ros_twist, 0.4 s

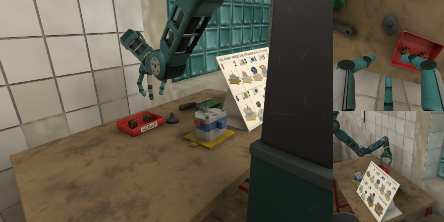R 549 -75 117, 0 0 -100, 8 100 0, 68, tips 0 -43 152, 36 21 152, -37 21 152. Base. Camera -217 351 346, 79 -51 -34, -56 -82 -8

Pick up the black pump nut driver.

twist: {linear: {x: -0.030, y: -0.216, z: -0.050}, angular: {x: 0.00, y: -0.01, z: -0.44}}
gripper: {position: 0.069}
thumb: {thumb_x: 0.000, thumb_y: 0.000, thumb_z: 0.000}
index: {index_x: 0.000, index_y: 0.000, index_z: 0.000}
middle: {middle_x: 0.000, middle_y: 0.000, middle_z: 0.000}
cmd_vel: {linear: {x: 0.000, y: 0.000}, angular: {z: 0.000}}
